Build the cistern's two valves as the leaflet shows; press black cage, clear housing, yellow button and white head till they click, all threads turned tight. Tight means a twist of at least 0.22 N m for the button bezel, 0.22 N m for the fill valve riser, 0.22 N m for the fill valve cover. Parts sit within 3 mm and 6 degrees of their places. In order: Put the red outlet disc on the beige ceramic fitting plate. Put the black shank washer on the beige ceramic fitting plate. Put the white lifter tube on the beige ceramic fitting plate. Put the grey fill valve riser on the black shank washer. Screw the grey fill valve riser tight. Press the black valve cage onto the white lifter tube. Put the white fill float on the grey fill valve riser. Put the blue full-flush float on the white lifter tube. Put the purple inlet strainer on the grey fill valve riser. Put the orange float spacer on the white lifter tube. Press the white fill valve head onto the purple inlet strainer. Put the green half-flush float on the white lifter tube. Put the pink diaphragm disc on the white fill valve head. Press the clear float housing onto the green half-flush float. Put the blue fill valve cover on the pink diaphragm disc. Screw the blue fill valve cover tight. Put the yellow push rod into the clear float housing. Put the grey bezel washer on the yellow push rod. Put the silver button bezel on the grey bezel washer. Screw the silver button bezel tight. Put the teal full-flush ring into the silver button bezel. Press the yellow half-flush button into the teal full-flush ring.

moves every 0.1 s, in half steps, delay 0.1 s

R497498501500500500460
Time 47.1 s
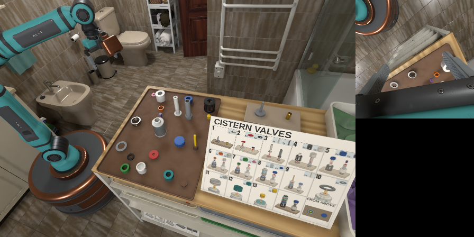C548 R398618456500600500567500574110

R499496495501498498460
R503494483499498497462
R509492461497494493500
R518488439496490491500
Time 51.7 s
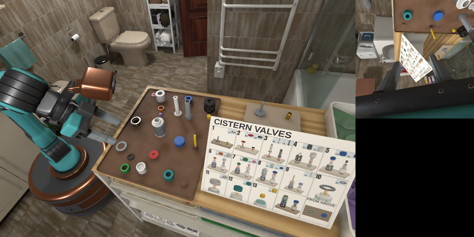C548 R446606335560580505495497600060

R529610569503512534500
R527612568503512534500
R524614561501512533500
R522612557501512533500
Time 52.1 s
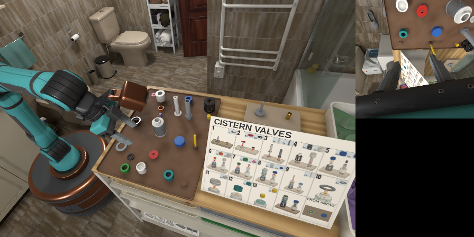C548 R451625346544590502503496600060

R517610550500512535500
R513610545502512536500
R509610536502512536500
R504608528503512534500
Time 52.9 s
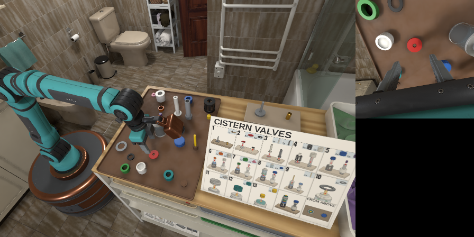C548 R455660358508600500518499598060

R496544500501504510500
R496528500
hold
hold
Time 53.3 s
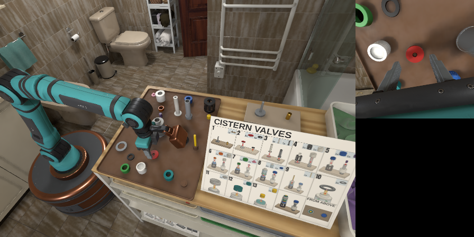C548 R454670359500600500521500598060

hold
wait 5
R496506500
R495518501
R495530501
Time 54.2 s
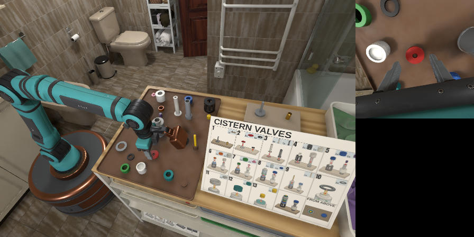C548 R454672359500600500521500598060

R496536502
R497530501
R497522501
hold
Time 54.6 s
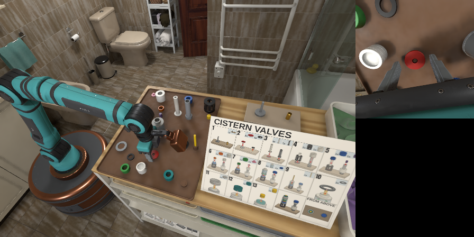C548 R454678359500600500521500598060

R497502501
hold
R498498499500500500472
hold
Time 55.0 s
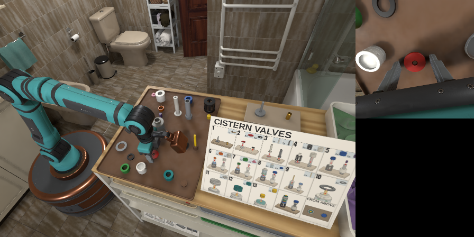C548 R454679359500600500521500598060

hold
hold
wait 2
R497486501
R496470500
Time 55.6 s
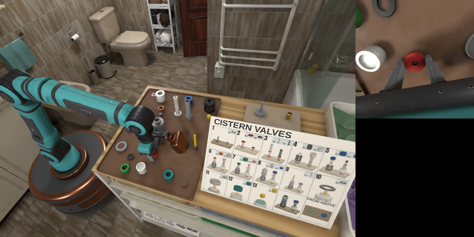C548 R454679359500600500521500598043

R489442498500498500500
R478418494500496500500
R462396486500492500500
R444386481500488500500
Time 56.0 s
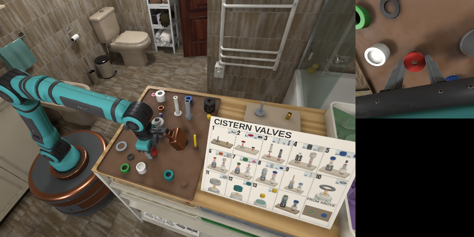C548 R452669358500600500519500598043

R429384474500484500500
R422390470500482500500
R422406470500484500500
R431428475500486500500
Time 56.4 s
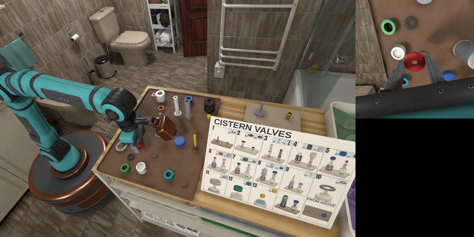C548 R443652354500600500511500599043

R447454480500490500500
R462476486500492500500
R477490491
hold
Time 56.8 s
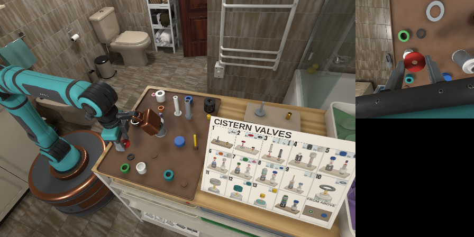C548 R433643350500600500504500600043

hold
hold
hold
B499503499
B498508497
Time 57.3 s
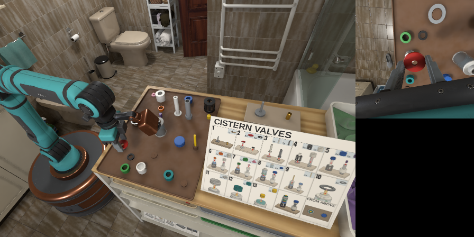C548 R432643350500600500504500600043

B496515495
B495521492
B493527490
B492532488
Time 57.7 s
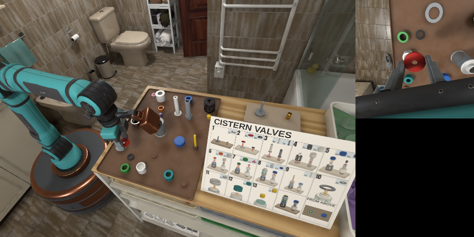C548 R434643353500600500505500600043

B490538486
B489543484
B487548482
B487553480
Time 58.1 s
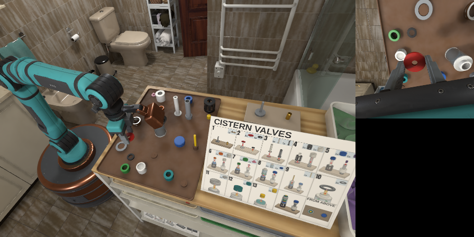C548 R438643360500600500509500600043

B486558479
R499498502 B485562478
B484565476
B483568474
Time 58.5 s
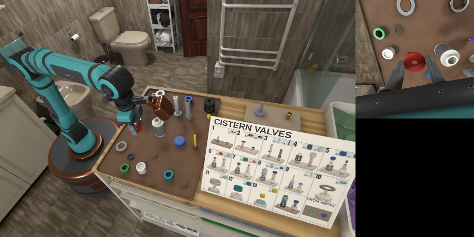C548 R446643372500600500516500599043

B483571474
B482573473
B482574473
B481575472
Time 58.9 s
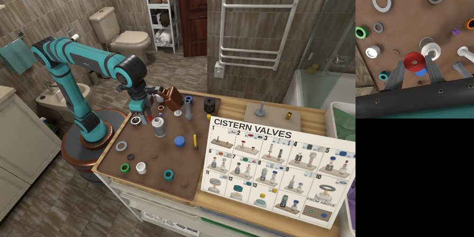C548 R455643384500600500523500597043

B481576472
B482576472
B482576472
B482575472
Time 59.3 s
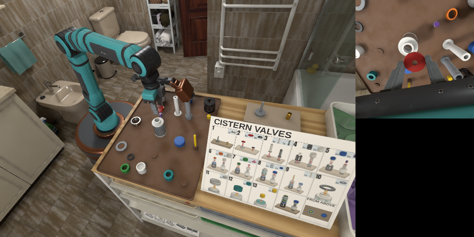C548 R467643397500600500531500595043

B482573473
B483571474
B483568475
B484565476
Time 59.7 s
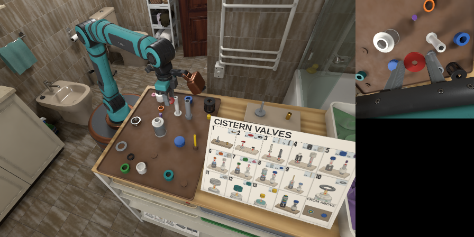C548 R478643408500600500538500592043

B485562477
B486558478
B486554480
B487549482
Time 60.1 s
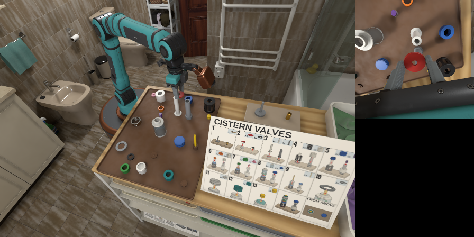C548 R489643416500600500544500590043

B489544484
B490539486
B491534487
B493528489
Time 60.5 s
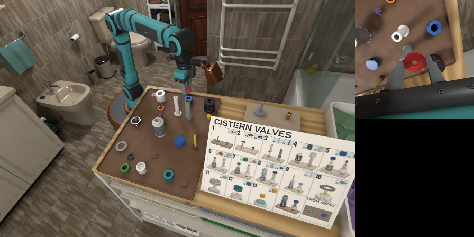C548 R497643422500600500548500588043

B495521492
B496515495
B497509497
B499505498
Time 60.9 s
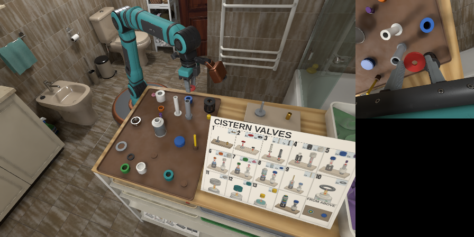C548 R500643425500600500550500587043

B501506498
B504514496
B506524494
B508533491
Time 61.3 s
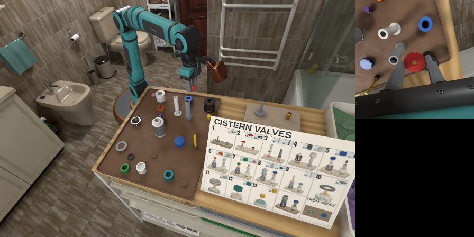C548 R502643424501600500550500586043

B510541489
B512549487
B513556486
B515561484
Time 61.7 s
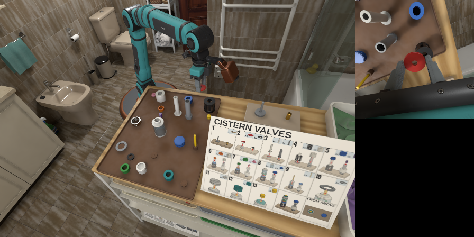C548 R516643423500600500553500585043

B516565482
B517569481
B517571481
B518572481
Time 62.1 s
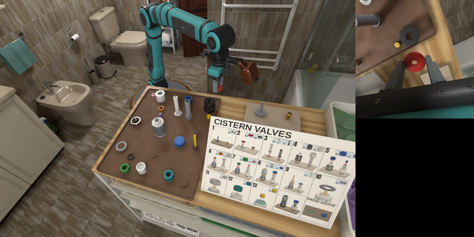C548 R536643419500600500558500582043

B517572481
B517570482
B516567483
B515562484
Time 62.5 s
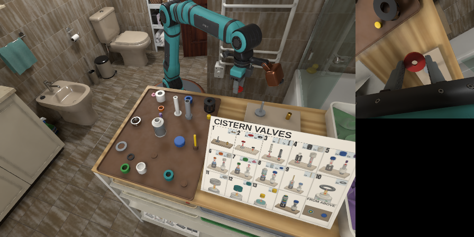C548 R558643415500600500562500579043

B514557485
B512550486
B511543488
B508535491
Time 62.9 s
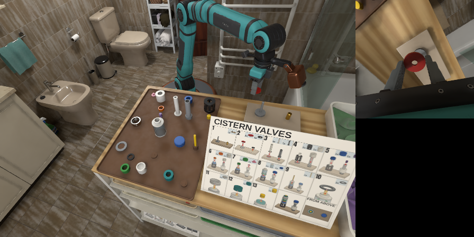C548 R572643410500600500565500576043

B506527493
B504517495
B502508498
hold
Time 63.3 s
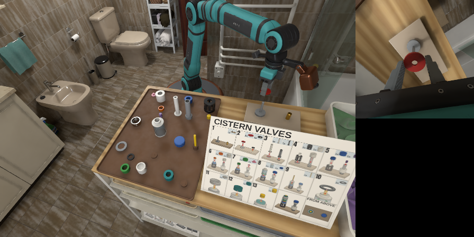C548 R581643408500600500566500575043

hold
hold
hold
R499492502
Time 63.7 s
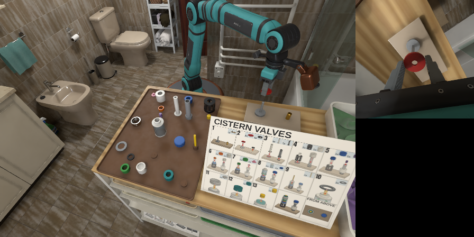C548 R581643408500600500566500575043

R497488501
R497490501
R497502498
R495522497
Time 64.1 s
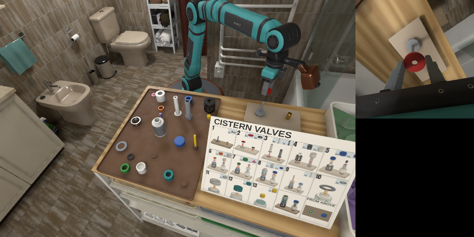C548 R581642408500600500566500575043

R496538495
R496550495
R498552496
R497542498
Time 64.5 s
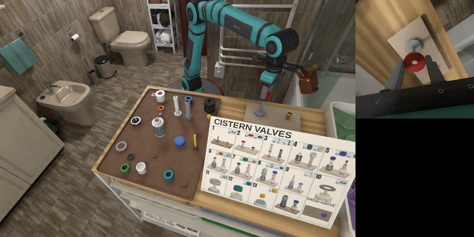C548 R581649407500600500566500575043

R496528500
R497512501
hold
hold
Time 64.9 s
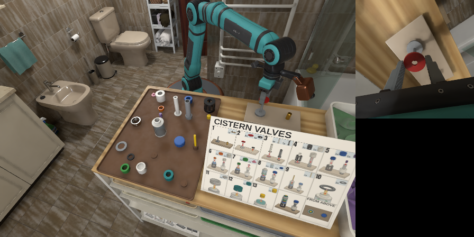C548 R580654406500600500566500575043

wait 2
R497502501
R497506501
R499508502
R499508502
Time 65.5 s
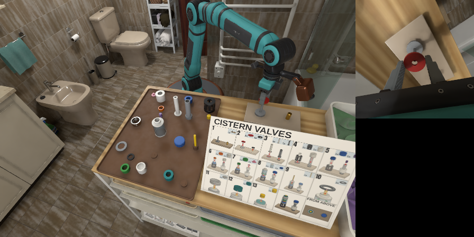C548 R580655406500600500566500575043

R498508503
R496508502
R496508502
R499508502
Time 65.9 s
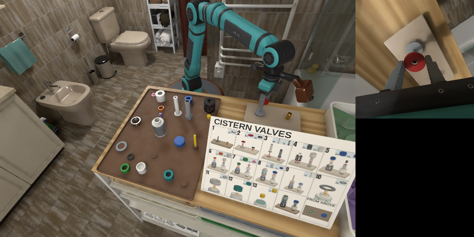C548 R580657406500600500566500575043

hold
R499502502
hold
hold
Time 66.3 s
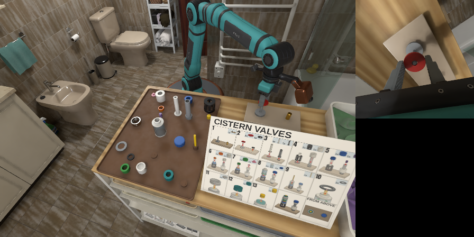C548 R581658406500600500566500575043

hold
R497504501
R497514501
R499532502
R499544502
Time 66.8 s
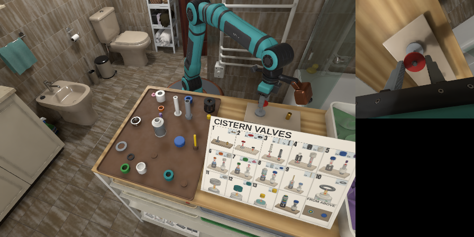C548 R580660406500600500566500575043

R499552502
R496550502
R496542502
R498534503
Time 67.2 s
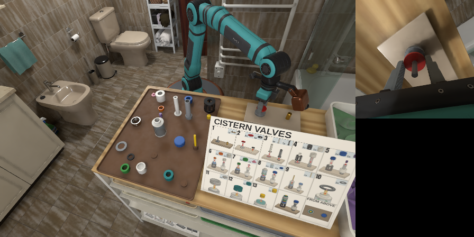C548 R580669406500600500566500575043

R499522502
R499514502
hold
R497500501500502500511
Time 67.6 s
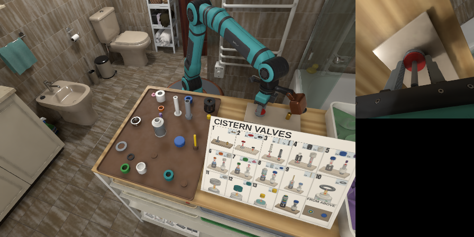C548 R580673406500600500566500575043

hold
hold
hold
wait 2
R499486502
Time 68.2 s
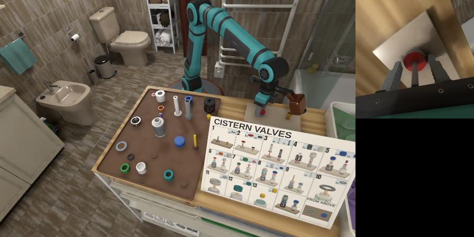C548 R580673406500600500567500574054

R498470503
R492442505
R483418506
R459400506
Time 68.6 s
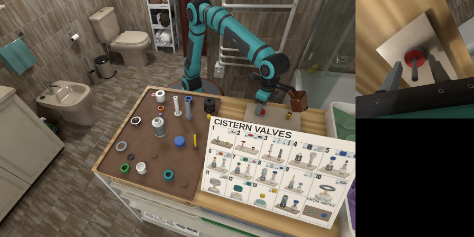C548 R580667406500600500567500574054

R436392510500502500500
R409398516500504500500
R393408520500506500497
R378424520
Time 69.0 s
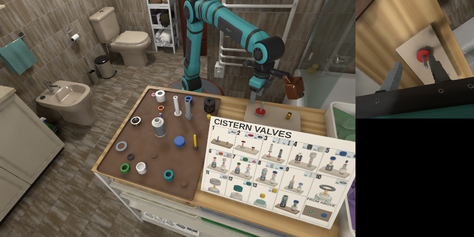C548 R567649408501600500568500573051

R372436519500506500500
R366450518
R364458514501506503500
R363468511501506503500
